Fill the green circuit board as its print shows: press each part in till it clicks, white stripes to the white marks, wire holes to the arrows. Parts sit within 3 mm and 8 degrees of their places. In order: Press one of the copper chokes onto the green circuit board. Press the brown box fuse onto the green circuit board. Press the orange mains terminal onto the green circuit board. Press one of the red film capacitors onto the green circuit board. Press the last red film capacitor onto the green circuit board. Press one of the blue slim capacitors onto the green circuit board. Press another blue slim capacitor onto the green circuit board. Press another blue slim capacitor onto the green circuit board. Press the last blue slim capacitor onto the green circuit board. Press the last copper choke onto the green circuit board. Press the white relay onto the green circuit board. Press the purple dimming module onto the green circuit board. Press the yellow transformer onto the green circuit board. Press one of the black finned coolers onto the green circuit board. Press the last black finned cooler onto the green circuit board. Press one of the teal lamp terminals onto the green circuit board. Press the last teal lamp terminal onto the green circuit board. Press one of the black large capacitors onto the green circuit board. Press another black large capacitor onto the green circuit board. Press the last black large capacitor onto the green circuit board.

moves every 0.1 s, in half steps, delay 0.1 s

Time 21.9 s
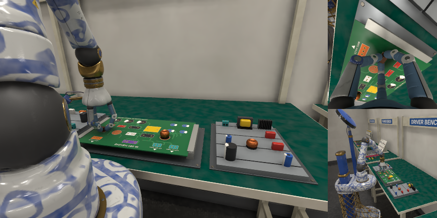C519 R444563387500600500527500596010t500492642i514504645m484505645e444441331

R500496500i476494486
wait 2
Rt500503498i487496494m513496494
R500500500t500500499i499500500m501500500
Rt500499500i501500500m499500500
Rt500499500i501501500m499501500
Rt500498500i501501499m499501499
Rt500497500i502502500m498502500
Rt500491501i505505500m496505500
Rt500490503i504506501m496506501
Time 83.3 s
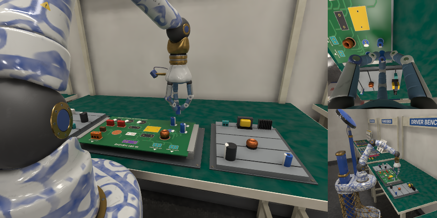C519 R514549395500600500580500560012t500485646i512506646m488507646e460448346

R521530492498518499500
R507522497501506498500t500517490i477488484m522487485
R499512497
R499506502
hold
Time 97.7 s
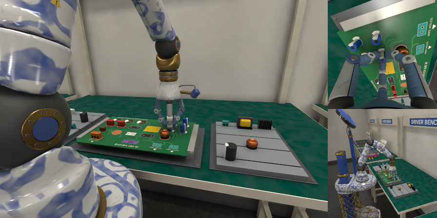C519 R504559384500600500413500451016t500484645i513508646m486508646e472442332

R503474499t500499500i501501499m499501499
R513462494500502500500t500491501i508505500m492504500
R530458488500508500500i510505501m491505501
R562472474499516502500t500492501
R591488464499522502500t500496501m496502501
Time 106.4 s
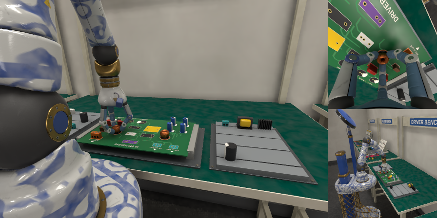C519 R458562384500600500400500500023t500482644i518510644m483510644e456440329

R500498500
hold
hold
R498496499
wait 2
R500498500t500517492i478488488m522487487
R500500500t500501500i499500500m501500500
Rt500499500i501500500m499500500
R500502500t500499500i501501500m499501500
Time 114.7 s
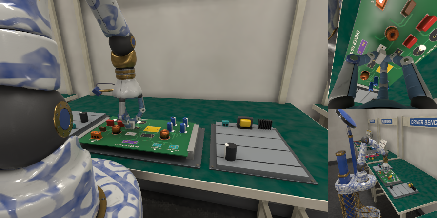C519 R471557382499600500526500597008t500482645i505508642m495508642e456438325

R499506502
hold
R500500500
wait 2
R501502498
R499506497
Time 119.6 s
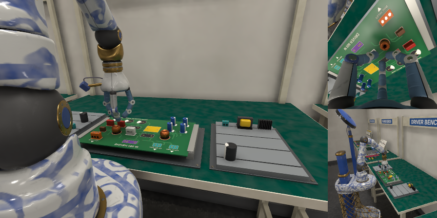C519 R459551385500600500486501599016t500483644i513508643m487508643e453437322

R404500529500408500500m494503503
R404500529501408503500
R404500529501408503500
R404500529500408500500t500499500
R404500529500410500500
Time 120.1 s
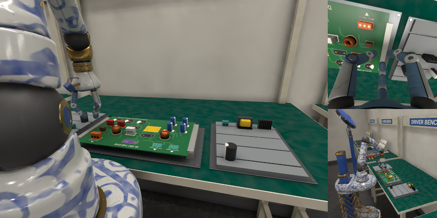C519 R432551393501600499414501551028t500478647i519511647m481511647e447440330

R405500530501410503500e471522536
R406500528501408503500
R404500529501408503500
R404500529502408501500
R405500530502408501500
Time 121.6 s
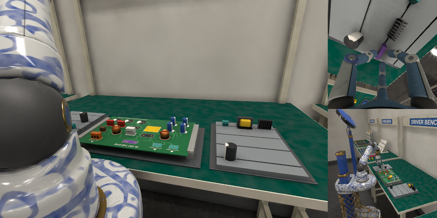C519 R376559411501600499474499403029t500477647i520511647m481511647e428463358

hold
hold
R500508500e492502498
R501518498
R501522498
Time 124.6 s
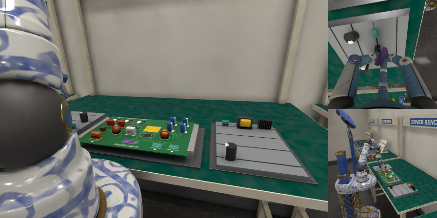C519 R402547399500600500411500454005t500485646i505507644m495507644e441445337

R597500458498590499500
R597500458498590499500
R596500459498590499500
R594500458498590499500
R594500458499588497500
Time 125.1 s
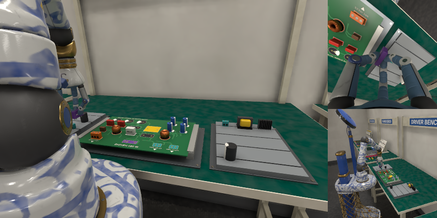C519 R426547389499600500405499530005t500485646i505507644m495507644e448439325

R596500459498588499500
R596500459498590499500
R594500458498590499500
R594502458498588499500
R593512460498588499500
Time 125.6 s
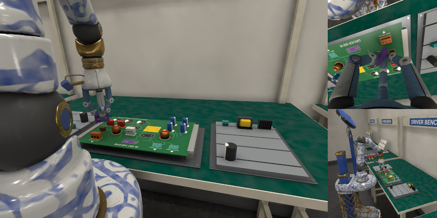C519 R452547377499600500461499592005t500485646i505507644m495507644e454435312

R587522463498582499500
R568530471499562497500
R546534481499542497500
R521530492498520499500
R507522497498506499500
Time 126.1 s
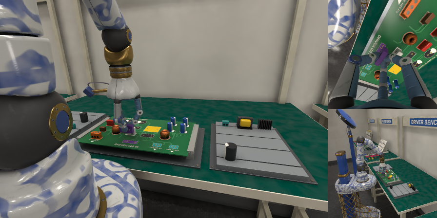C519 R472554368499600500526500596005t500485646i505507644m495507644e457435311

R500512500
R500506500
hold
R500500500
hold
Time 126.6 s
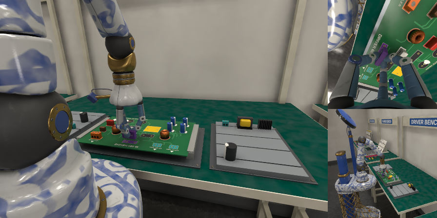C519 R473557368500600500529501596005t500485646i505507644m495507644e458436314

hold
R499504502498496499500
R499506502497492498500
R499508502
R498510499
R501508498
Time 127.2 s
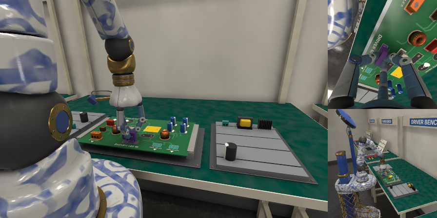C519 R472559368501600498526502597005t500485646i505507644m495507644e457436316

R500506500t500533477m533477464
hold
hold
hold
R500510500
R500516500
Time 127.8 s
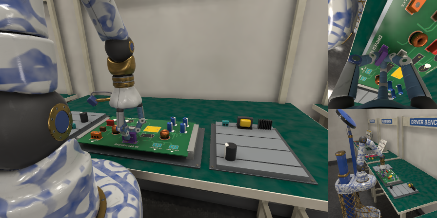C519 R472560368501600498525502597005t500486645i505507643m495507644e458436317

R500520500
R500522500t500532477
R500522500e495504525
R502520501e494504522
R502520501
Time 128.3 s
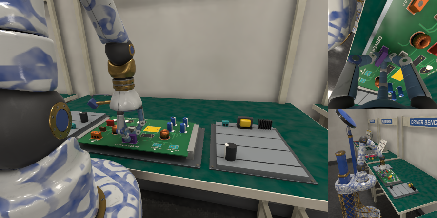C519 R472561368501600498525502597005t500486645i504507643m495507644e457436319

hold
hold
R500512500
R500506500
R502502501
R502498501
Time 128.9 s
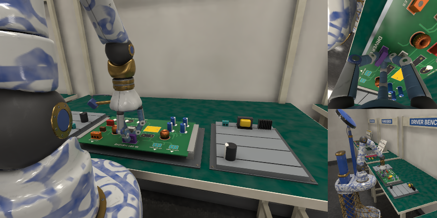C519 R472561368501600498526502597005t500486645i504507643m495507644e457437319

R502498501
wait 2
R500496500t500518491i482487486m519487485
Rt500501500i499500500m501500500
Rt500499500i501500500m499500500
Rt500499499i501501499m499501499
Rt500499499i501500499m499500499
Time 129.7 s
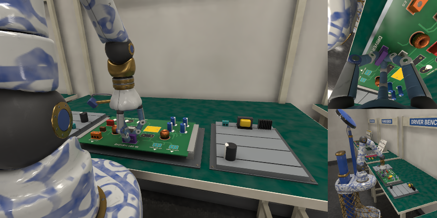C519 R472561368501600498526502597009t500484646i506509645m493508645e457436318

Rt500499499i501501499m499500499
Rt500497499i502501500m498501500
Ri502501500m498501500
R500496500t500499500
R502486501t500501501i504501501m496501501
R508472502t500498501i509502502m491502501
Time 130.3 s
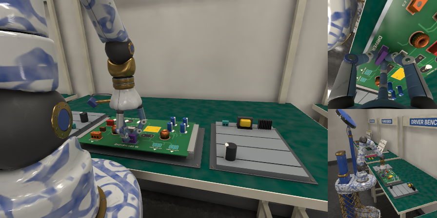C519 R472560368501600498526502597015t500480645i509510644m491510645e457436318

R531458507t500491501i514505502m486505501
R559454514t500487501i516506502m484507501
R591466524t500489501i513505501
R614484531m492503501
R625496532500500500500
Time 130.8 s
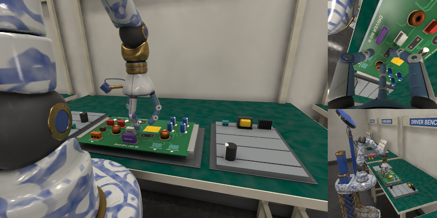C519 R485550371500600498525502597045t500469646i525515646m475516646e459436315

R629500533
R631500534
R630502535
R628502534
R628502534503500499500
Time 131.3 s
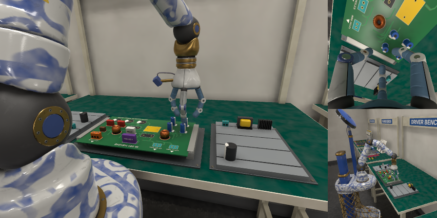C519 R520550380499600498526502597051t500467647i529517646m471517647e471443335

R628502534
R629502533504502498500
R628504534
R622506533
R600516527
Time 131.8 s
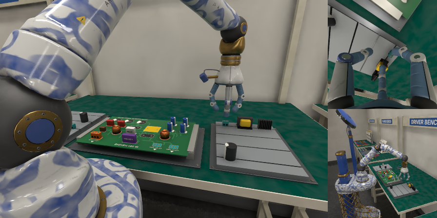C519 R556550390499600499526501596051t500467647i529517646m471517647e492460348

R574522521
R541520513
R515518506
R503510502
R500506500
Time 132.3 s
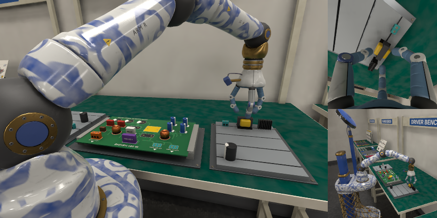C519 R573554394499600499526501597051t500467647i529517646m471517647e506475352

hold
hold
hold
R500514500
R499526502e498510511
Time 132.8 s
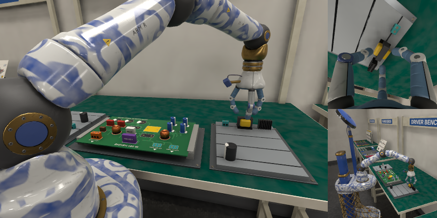C519 R573555394500600500526500597051t500467647i529517646m471517647e505475352

R499530502
R500528500t500503500i498499500m503499500
R500520500t500505500i496498500m504498500
R500512500t500505500m504497500
Rt500505500i496498500m504497500
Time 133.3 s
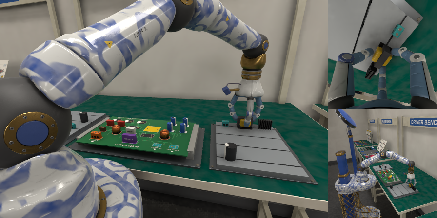C519 R573562394500600499526501597047t500469647i528516646m473516647e506478354

R500500500t500501500i496498500m504497500
Rt500499500i496498500m505498500
Ri499499500m500500499
Rt500516494i484491493m517491492
Rt500529486i468482480m532482479
Rt500537478i459476466m542476466
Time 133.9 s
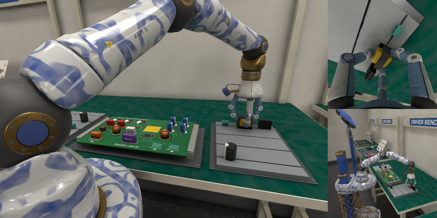C519 R573563394500600499526501597038t500472646i523514646m477513646e506478354

Rt500535479i460477467m540476467
Rt500529485i465480475m535479475
Rt500524488i470483481m530482481
hold
R499496502
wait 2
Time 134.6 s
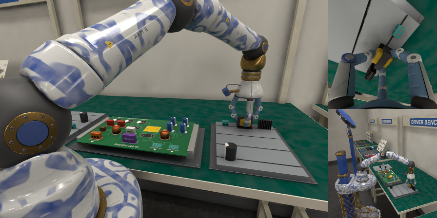C519 R573563394500600499526501597035t500475645i522513646m478513646e506478354

Rt500528486i466481477m534480476
Rt500531483i463479473m537479472
R500490500t500534480i460477468m540477467
R500476500
R488460500
R466444498t500531483i462479472m538478471
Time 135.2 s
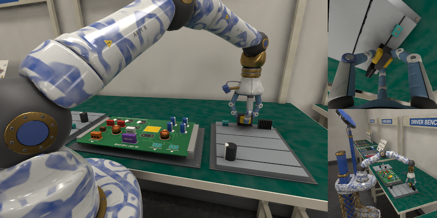C519 R572559394500600499526501597034t500475645i522513645m479513646e505477354

R433436495t500526487i468482479m532481478
R400440492t500529485i465480475m535479474
R377454492t500532482i462478471m539478470
R368476491t500533480i460477468m540477467
R366490490
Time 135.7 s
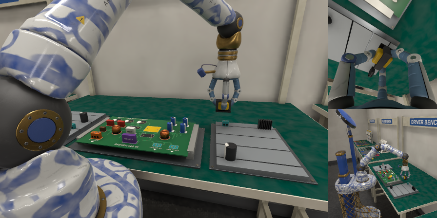C519 R548545393501600500526500596034t500475645i522513646m479513646e488458348

R366496490
R365498492t500533481
R365500492
R368508491
R371520491
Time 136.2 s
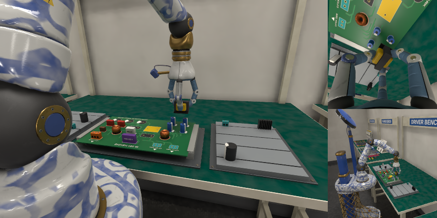C519 R511545391501600500526500596034t500475645i522513645m479513646e468443336

R387532494
R420538494
R453534497
R480526498e490506513
R496516500
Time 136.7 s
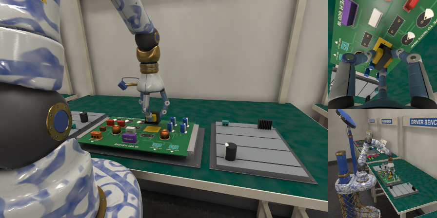C519 R489554389500600500526500596034t500475645i522513645m479513646e460441332

R500508500
hold
R500500500
R500500500
hold
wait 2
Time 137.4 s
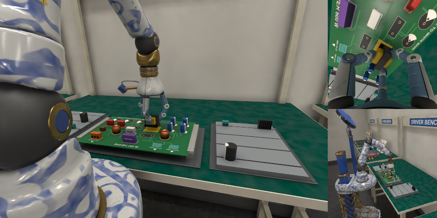C519 R488556389500600500526500596034t500475645i522513645m479513646e459441334

hold
R501500498
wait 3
R499498497
R500498496
R500502496
R501506498i460478468m541477467
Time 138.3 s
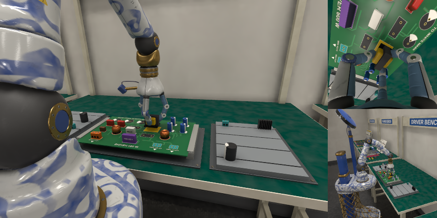C519 R489556388500600500526500597034t500475645i522513645m479513646e459441333

R500508500
R500508500
R500506500
hold
hold
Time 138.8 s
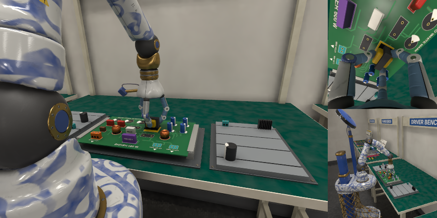C519 R489558388500600500526500597034t500476645i522514645m479513646e459442335

R501500498
hold
R500500500
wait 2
R500506500
R500512500
R500514500
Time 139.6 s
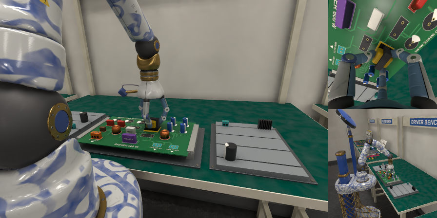C519 R489559388500600500526500597034t500476645i522514645m479513645e460442335

R500520500
R501522498
R501524498i461477470m539477469
hold
R500524500
hold
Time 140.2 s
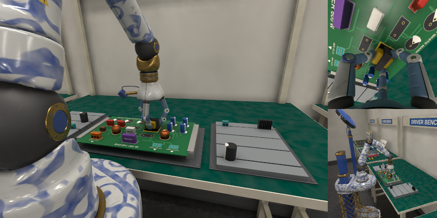C519 R488560388500600500526500596034t500476645i522513645m479513645e460442336

hold
R501516498
R501506498
R501502498
R501496498
hold
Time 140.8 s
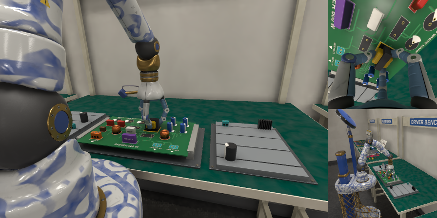C519 R488560388500600500526500596034t500476645i522513645m479513645e460442335

hold
Rt500526487i468481479m532481479
R500496500t500509497i488493495m512493495
Rt500499500i500500501m500500501
R501496498t500499500i501500500m499500500
Rt500499499i501501499m499501499
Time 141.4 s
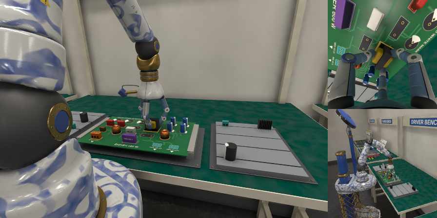C519 R488559388500600500526500596038t500473646i524514646m477514646e460442335

Rt500499499i501501499m499501499
Rt500498499i501501499m498500499
R500496500t500498500
R500486500t500499501
R500472500
R496456500t500501500
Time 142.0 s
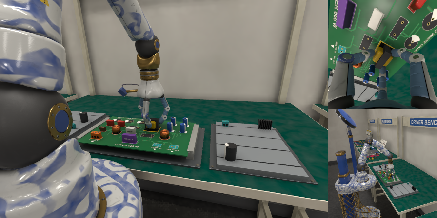C519 R489558388500600500526500596043t500471645i526516646m475515645e460442334

R487450502t500500501i500499501m497501501
R461462507t500502501i498498501
R430478516m498501501
R401492522t500508498i491494497m511493497
R380498526t500501500i499499500m501499500
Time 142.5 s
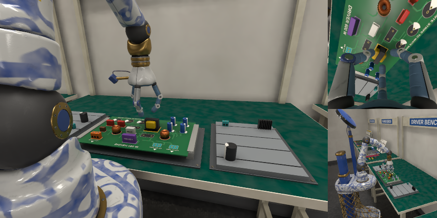C519 R480548390500600500526500596043t500472647i525515646m473516646e457439327

R371500526t500502499i497498499m502498499
R370500527t500497501i503502501m498501501
R370500527i502501501m500500501
R371500526
R370500527
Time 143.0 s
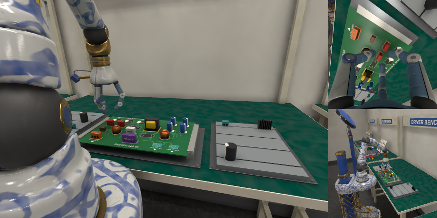C519 R445547398501600499526500596037t500474646i522513646m476513646e448440330

R371500528e449520528
R373500527e443524529
R373502527
R382510526
R399520521
